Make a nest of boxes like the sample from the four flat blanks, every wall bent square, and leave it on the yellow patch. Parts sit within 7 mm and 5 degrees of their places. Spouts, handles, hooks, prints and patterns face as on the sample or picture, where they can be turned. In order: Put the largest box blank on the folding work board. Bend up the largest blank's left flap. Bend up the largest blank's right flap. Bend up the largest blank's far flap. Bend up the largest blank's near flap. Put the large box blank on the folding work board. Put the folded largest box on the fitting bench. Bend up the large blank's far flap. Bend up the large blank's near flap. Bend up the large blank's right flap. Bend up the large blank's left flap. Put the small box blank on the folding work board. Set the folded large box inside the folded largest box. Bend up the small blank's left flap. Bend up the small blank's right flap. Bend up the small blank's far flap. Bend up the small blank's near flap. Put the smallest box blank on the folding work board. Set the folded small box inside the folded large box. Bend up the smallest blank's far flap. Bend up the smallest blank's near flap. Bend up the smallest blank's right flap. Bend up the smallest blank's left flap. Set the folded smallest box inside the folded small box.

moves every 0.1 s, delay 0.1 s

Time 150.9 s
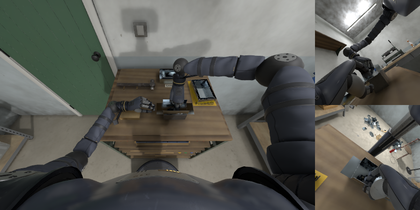C557 R530631340502597526494526403000t514538624i522549623m506551622r490543556l478542551e587551311 L490634329586551500449586500024t515473624i523433625m507433626r490460566l479461559e413625259 E500556

hold
Rt503532485i497484492m499488493 L512500501
Rt501515495i499493497m500494497 L523500501
Rt500499500i500501500m500501500 L527500501500501500500
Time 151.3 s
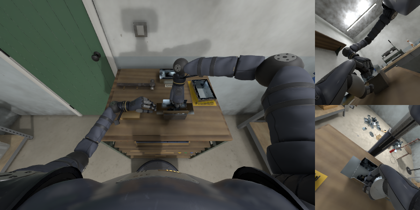C557 R530631340502597526494526403000t514538624i522549623m506551622r490543556l478542551e587551311 L494634329586551500449586500024t515473624i523433625m507433626r490460566l479461559e414625259 E500556

Rt500499500i500502500m500502500 L525501500t500497500i500504500m500505500
Rt500498499i500503500m500503500 L522503500500500499500i500505500m500506500
R500498500500501501500t500497499i500504500m500504500 L518503499t500497500i500505500m499506499
R500486500497504504500t500492500i501512501m500510501r500498502l500499502 L511499499500500498500t500497500i500505500m499506499
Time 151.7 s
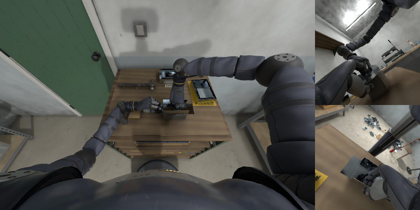C557 R530631340502597526494526404003t515535624i522552624m506553623r490543556l478542551e587551311 L504635329587550499450587501017t515470624i523437625m507438626r490460566l479461559e420626261 E500556

R501474501493508507500i501512502m500510502r500498506l500499503 L504494500500500496500t500497500i500505500m500505500
R503467501490511510500i501509501m500508502r500500505 L500492500500500496500t500497500i500505500m500504500
R505468500489514512500i501504501m500505502r500500503l501499505 L499493500500500497500t499502500i500505500m500504500
R509476499487516514500r500500502 L500496500500500498500i500505500m500505500
